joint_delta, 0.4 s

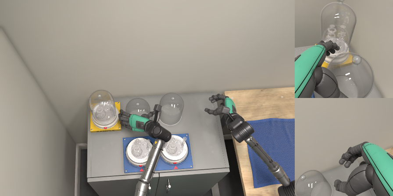R joints 32 33 -23 115 15 -77 93, 587 -176 268, 50 50 -71, 71 -71 0, 36, tips 15 21 124, 24 72 126, 6 72 125, -10 40 66, -22 39 60. L joints 46 5 -42 67 -21 -75 129, 688 110 133, 69 -20 -70, -27 -96 1, 96, tips 15 28 113, 21 -123 113, 4 -124 113, -12 -125 110, -29 -120 89. Torso joints 318. Camera 136 219 1406, 43 -12 -90, -25 -97 1

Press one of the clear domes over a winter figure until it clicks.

R500500500500500501500499t500500500i500501500m500499500r500500500l500500500 L509489499465495519510500t500503499i500499500m500499501r500500499l500500500
